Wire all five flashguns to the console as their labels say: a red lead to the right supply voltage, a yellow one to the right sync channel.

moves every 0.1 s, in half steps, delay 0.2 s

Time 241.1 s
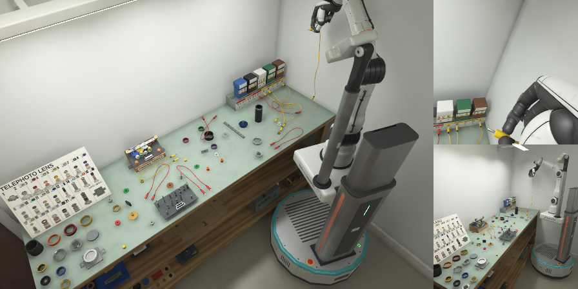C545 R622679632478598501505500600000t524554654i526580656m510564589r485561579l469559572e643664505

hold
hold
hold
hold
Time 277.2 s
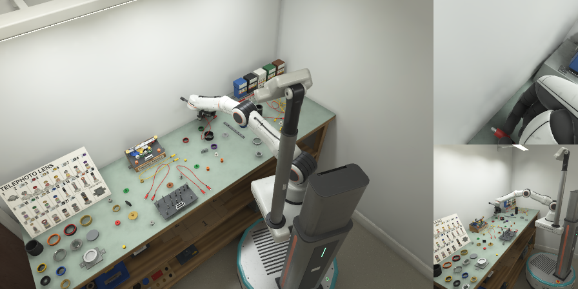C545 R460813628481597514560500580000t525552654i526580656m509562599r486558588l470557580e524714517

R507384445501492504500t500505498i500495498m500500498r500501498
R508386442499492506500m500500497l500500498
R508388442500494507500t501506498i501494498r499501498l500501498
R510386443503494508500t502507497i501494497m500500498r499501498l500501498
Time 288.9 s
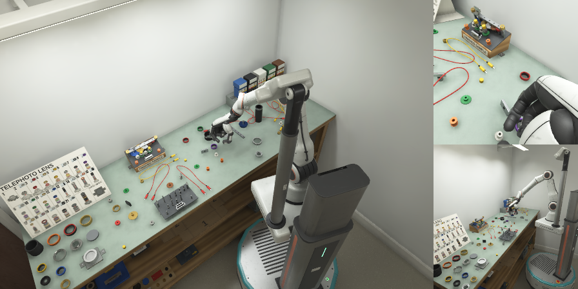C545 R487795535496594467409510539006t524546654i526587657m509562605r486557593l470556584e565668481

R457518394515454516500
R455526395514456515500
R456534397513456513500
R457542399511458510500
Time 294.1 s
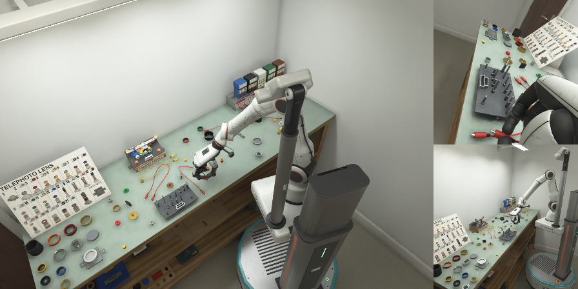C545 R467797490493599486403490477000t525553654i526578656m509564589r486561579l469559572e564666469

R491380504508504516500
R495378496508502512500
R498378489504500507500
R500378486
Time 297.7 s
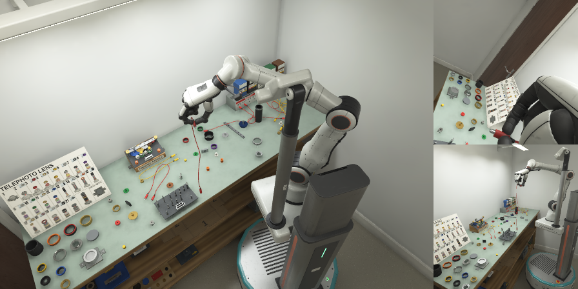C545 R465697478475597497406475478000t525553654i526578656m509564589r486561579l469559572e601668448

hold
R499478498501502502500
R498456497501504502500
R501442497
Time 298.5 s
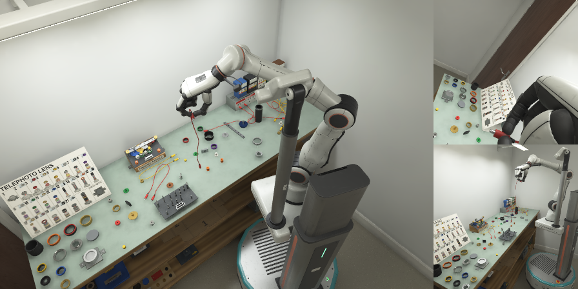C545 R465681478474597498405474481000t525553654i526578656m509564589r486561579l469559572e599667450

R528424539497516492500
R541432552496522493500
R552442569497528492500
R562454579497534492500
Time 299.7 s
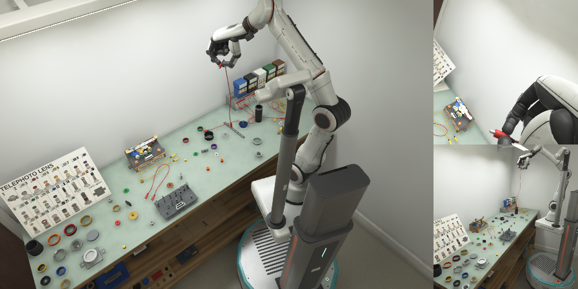C545 R501655524482598505417482553000t525553654i526578656m509564589r486561579l469559572e589666445

R575502592498542497500
R576500591498542497500
R579500592499542498500
R583500589499542498500
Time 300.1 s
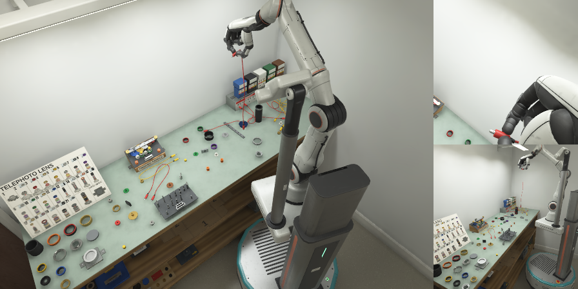C545 R518655543484598507437484576000t525553654i526578656m509564589r486561579l469559572e584665446

R585500590499542498500
R584502588500538500500
R586502587500538500500
R588500586501538502500
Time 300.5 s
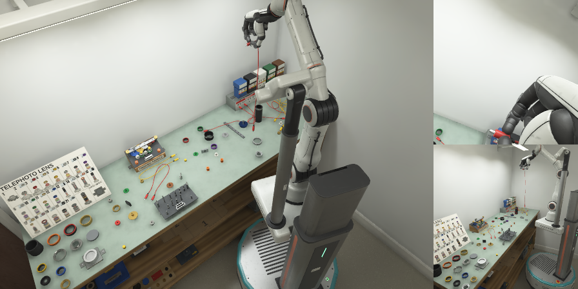C545 R536655562485598509463486592000t525553654i526578656m509564589r486561579l469559572e580664452

R588500583505536504500
R590500579509536506500
R591498577510536508500
R590500575513534508500
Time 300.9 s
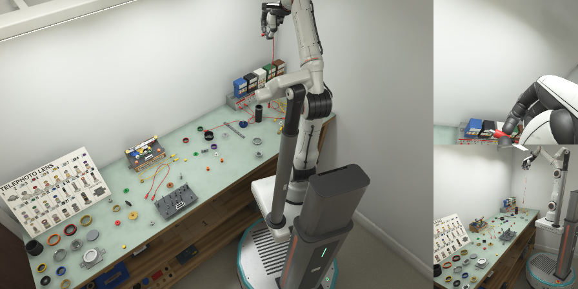C545 R555654581484598515490483598000t525553654i526578656m509564589r486561579l469559572e579664460

R592502574517534508500
R595502572521534510500i501491496
R595500569523534513500
R595502569526532514500
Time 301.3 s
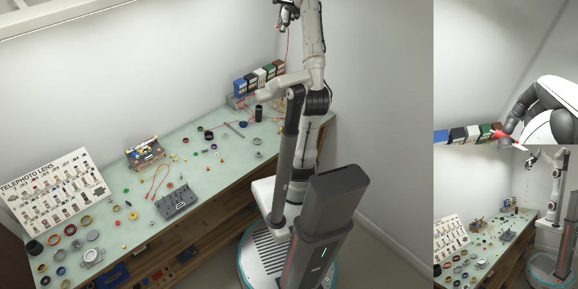C545 R575654597482594529516474595000t525553654i526578656m509564589r486561579l469559572e579664463

R594506567526530514500
R594514567526530514500
R594518567523530513500
R592528564519528514500
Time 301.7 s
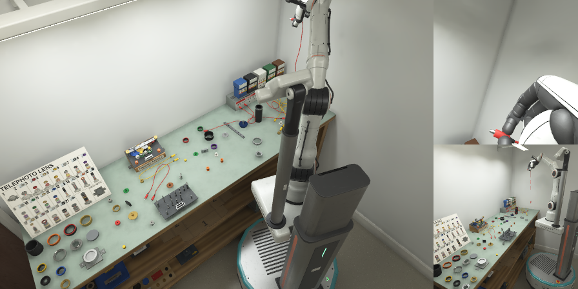C545 R595655613480585549540461583000t525553654i526579656m509564589r486561579l469559572e580664464

R588538562513526513500
R577554552505522511500
R564568542499520510500
R541574526495516511500
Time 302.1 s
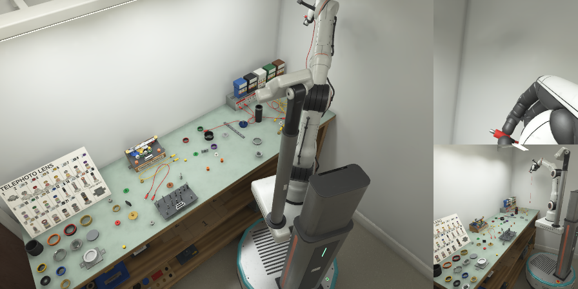C545 R614663627481579559558461571000t525553654i526579656m509564589r486561579l469559572e582665471

R517568508494510509500
R506542498495506503500
R502512496
hold
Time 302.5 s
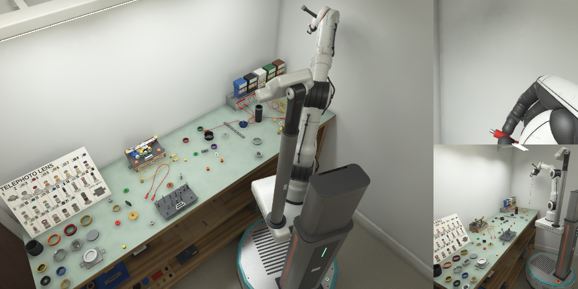C545 R620676630481580557566467568000t525553654i526579656m509564589r486561579l469559572e583665474

hold
hold
hold
R498498497
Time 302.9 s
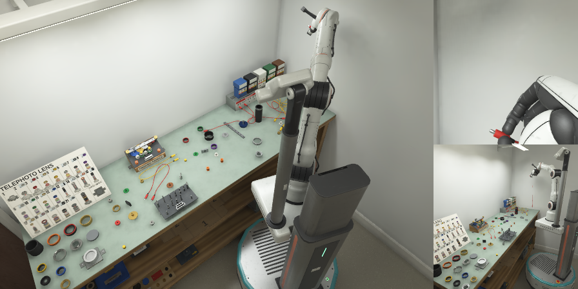C545 R620676630481580557566467567000t525553654i526579656m509564589r486561579l469559572e583665474

R497498495
hold
hold
hold
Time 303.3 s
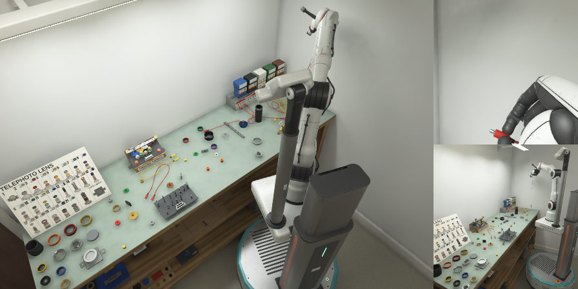C545 R620676630481580557566467567000t525553654i526579656m509564589r486561579l469559572e583665473

hold
R500526500496502505500
R499554503491504508500
R498566511491506508500
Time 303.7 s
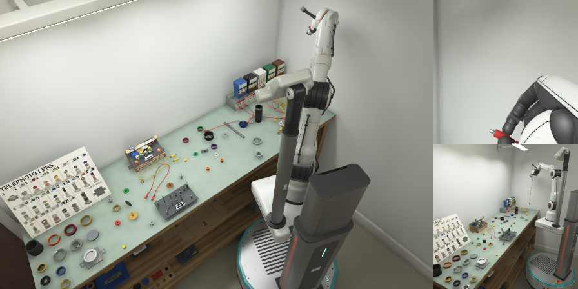C545 R620678630481580556567469567000t525553654i526579656m509564589r486561579l469559572e583665473

R497560517491506508500
R494552523492504505500
R491544530493502504500
R488532537496500505500
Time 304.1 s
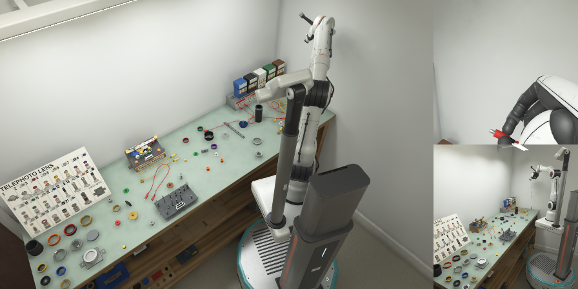C545 R619693634477583551571478567000t525553654i526579656m509564589r486561579l469559572e584666478

R487528542
R485526546499502503500
R484526551501502504500
R481536563501502504500
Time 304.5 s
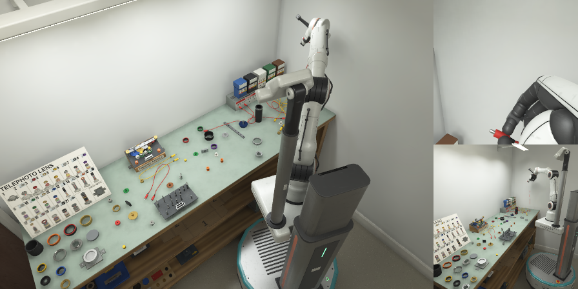C545 R615700644475583549572482567000t525553654i526579656m509564589r486561579l469559572e586669487

R477550575499504506500
R474566581498506508500
R476578583498506508500
R478588572498506508500
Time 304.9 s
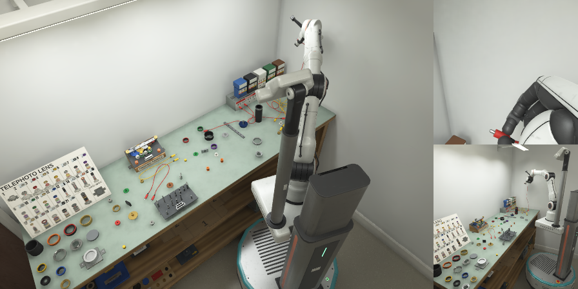C545 R611710659473583548575486565000t525553654i526579656m509564589r486561579l469559572e587676503

R482596560497508507500
R486604545494508506500
R490610533493508507500
R493614522490510507500
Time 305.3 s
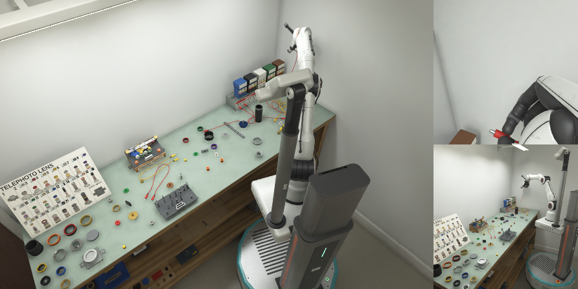C545 R607735674470584545579495562000t525553654i526579656m509564589r486561579l469559572e587687518

R490616511489510505500
R481612500489508505500
R472610490487506506500
R456602481486504504500
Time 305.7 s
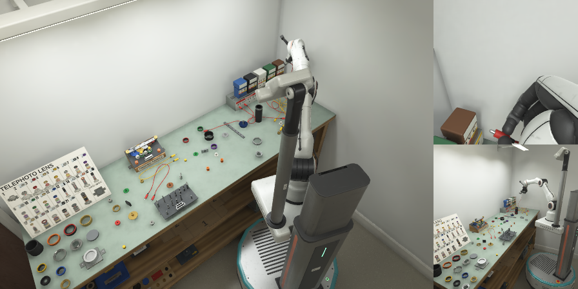C545 R604761676469586540582504557000t525553654i526579656m509564589r486561579l469559572e587694525

R444598472485504503500
R433586467485502503500
R426582460485498503500
R421574456487498502500
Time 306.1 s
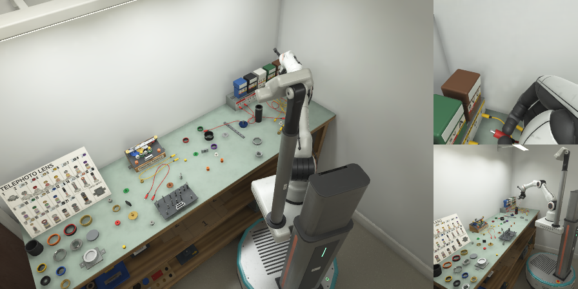C545 R593780671467589532583512554000t525553654i526579656m509564589r486561579l469559572e582697528

R417568454487496502500
R413564452486494500500
R413566452487494499500
R416564452488494500500
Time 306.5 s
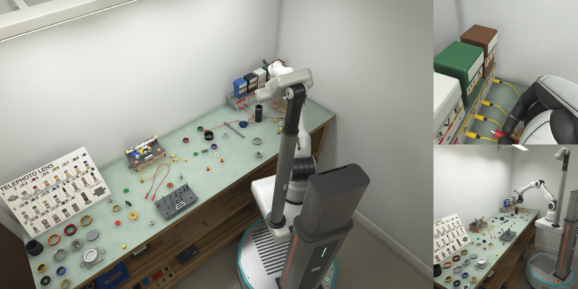C545 R572798660465591521581518555000t525553654i526579656m509564589r486561579l469559572e576697528

R423562455488494500500t500511495
R434556462490496499500
R450548471492496498500
R468542480
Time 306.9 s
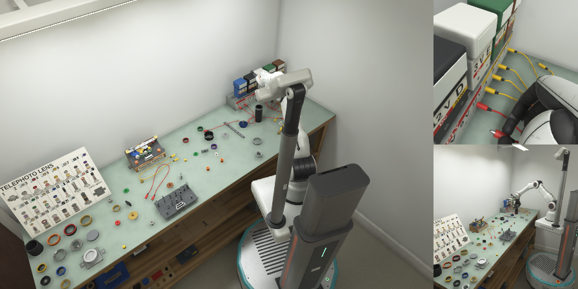C545 R557810652465593514580521556000t525554654i526579656m509564589r486561579l469559572e568698529

R486536490
R495520496
hold
hold
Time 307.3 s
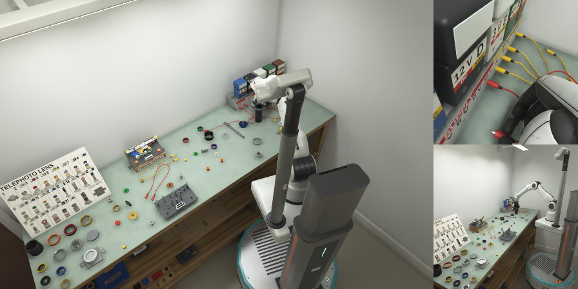C545 R552819649466593511579522557000t525554654i526579656m509564589r486561579l469559572e566701530

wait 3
R502498499
hold
hold
R502496499
hold
hold
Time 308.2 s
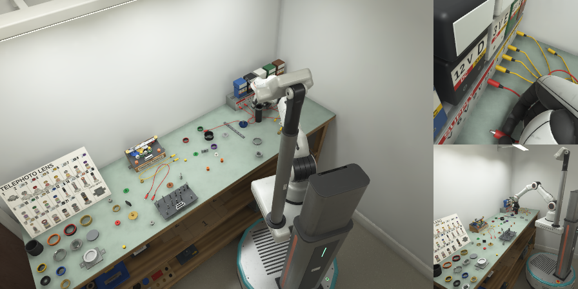C545 R552818649465593511579523557000t525554654i526579656m509564589r486561579l469559572e566701530

hold
R493498507495504496500
R482498517487510492500
R475496524483512489500
R476496525486510490500
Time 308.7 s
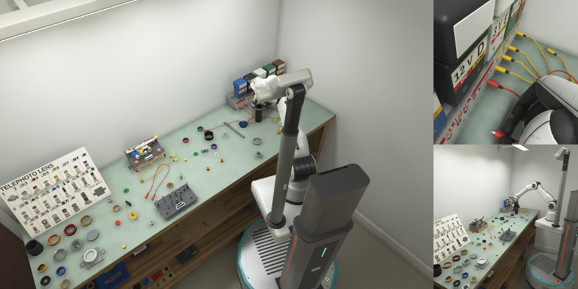C545 R552818651467594509581523554000t525554654i526579656m509564589r486561579l469559572e564705533

R477496523492506496500
R483498518
R490496514500500500500
R492496510
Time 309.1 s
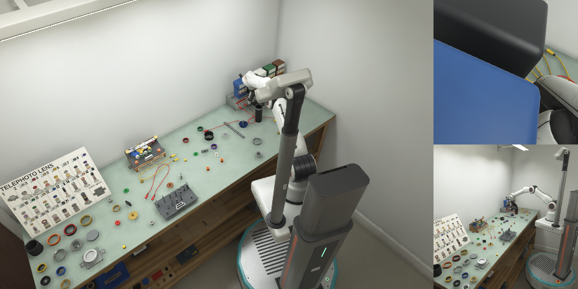C545 R547818656473596503586523547000t525554654i526579656m509564589r486561579l469559572e560717538

R493498507
R494498506
R496498505
R496498505
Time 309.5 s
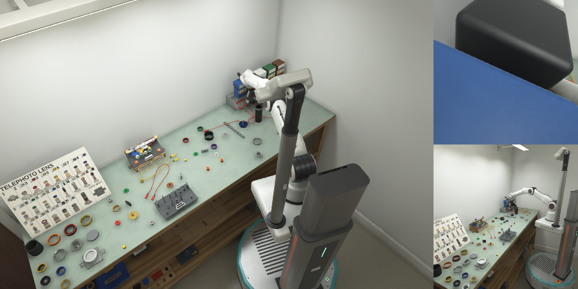C545 R545818658473596503585522547000t525554654i526579656m509564589r486561579l469559572e559720540

hold
hold
hold
R498498501t502516491i503484491l501500501
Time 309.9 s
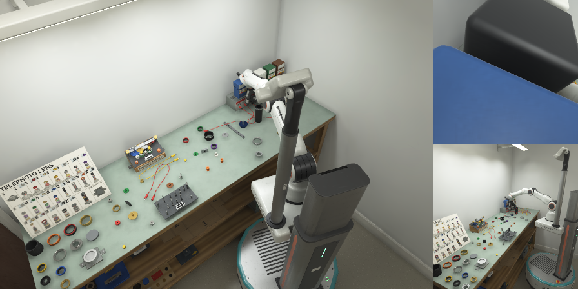C545 R545818659473596503585522547000t524554654i526579657m509564589r486561579l469559572e559722540

R497496502t503521488i504480488
R495496503
R494496506t503522487i504479487
R494496506
R493496507
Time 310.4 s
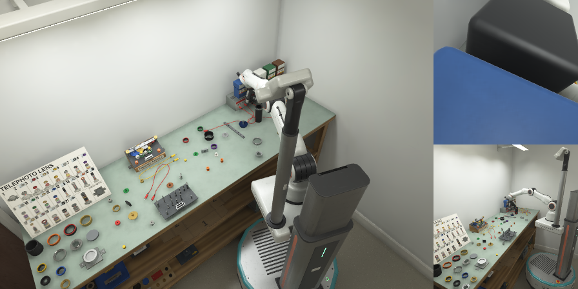C545 R544818659473596503585523547000t524554654i527579657m509564589r486561580l469559573e559723540

R491496508
R490496507
R493494504
R492494505
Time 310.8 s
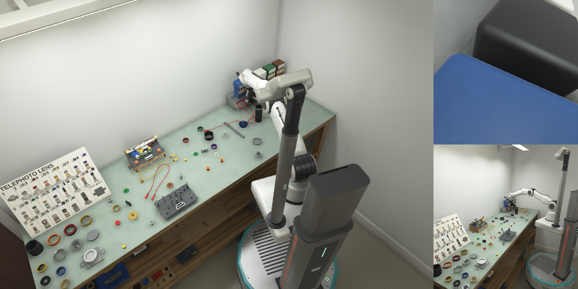C545 R544818660473596503586523546000t523555654i527579657m509564589r486561580l469559573e558725541

hold
hold
Rt506521488
hold
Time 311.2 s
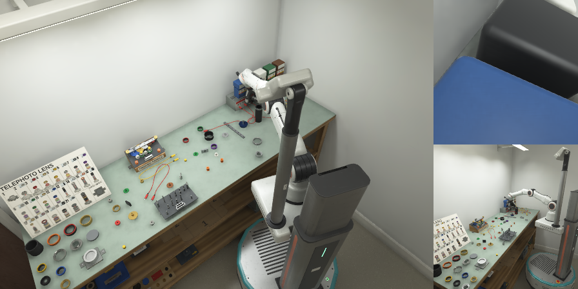C545 R543818661473596503586523546000t522555654i527579657m509564589r486561580l469559573e558725541

hold
R496494498
R500494493
hold
Rt504516491i501483491l500500499
Rt501506497i500494497l500501500
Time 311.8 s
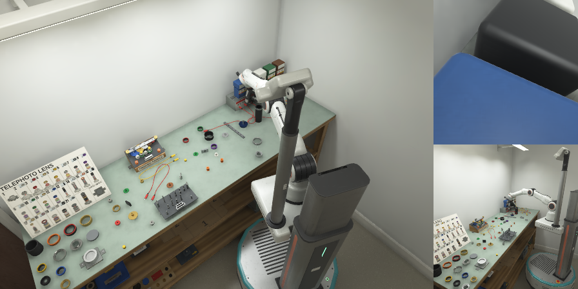C545 R544818660473596503585523547000t523555654i528579657m509564589r486561580l469559573e558723541

R498496497t500499500i501500500l500500501
Ri501501500l500500501
R501496497t500498500i501501500
R508484490t500497500i501501499l501500500
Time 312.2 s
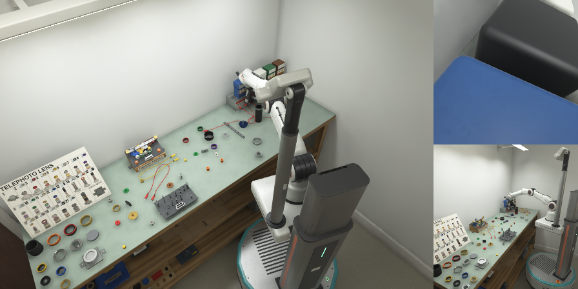C545 R543817660473596503585523547000t523554654i527581658m509564589r486561579l468560573e558723540

R518466481500502500500t500498500i501501499
R525446469499510503500
R521436455498520504500t500498500i499502500m500499505r500499502l501498503
R495430438494530506500t501492501i498507500m500498510r500497508l500498504
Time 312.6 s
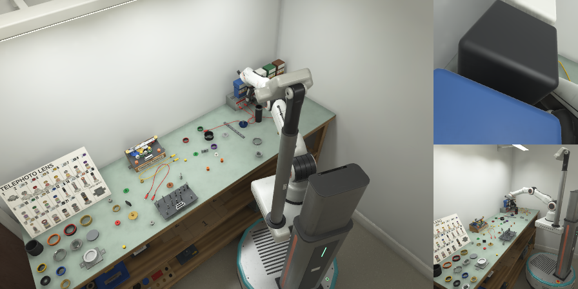C545 R546811657472596504587523544000t523552654i528582657m509564589r486561579l469560573e560715537

R469432424492536505500i498507500m500498511r500498505l501497507
R451444415489540505500m500500508r500496506l501499504
R442458409486542504500i499501500m500500505r500497505
R437472407485544503500m500500503l500500502
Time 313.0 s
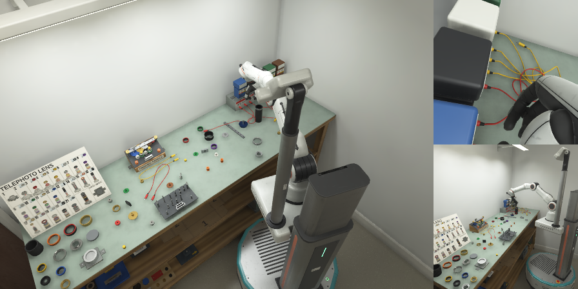C545 R540796639469595509594529515010t524544655i525590657m509562602r486557588l469557579e558701529

R436480406485546503500m500500502r500500503l500500502
R435488404486546500500r500501502l500500502
R436488406486546497500r500501502l501500502
R432492404484544494500r500501502l501500502
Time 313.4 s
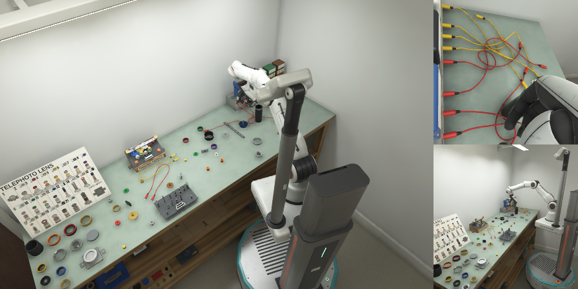C545 R527792622471595511594531484010t524544655i525590657m509562605r486556592l469557581e552696522

R432490404486542493500
R433488405487540492500m500500501l500499502
R438486409489534490500
R446486421492526491500
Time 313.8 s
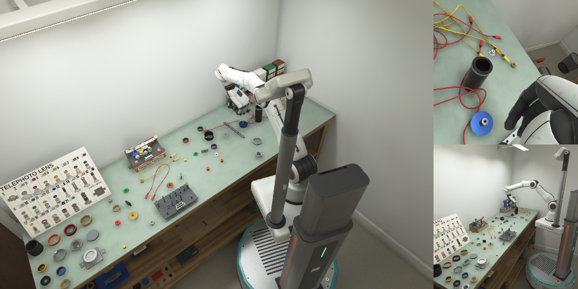C545 R511789600481598512583522449010t524544655i525590657m509562605r486557593l469556584e545696518

R454486434494518494500l501500500
R464488449495512496500
R475490462496506498500
R487494477
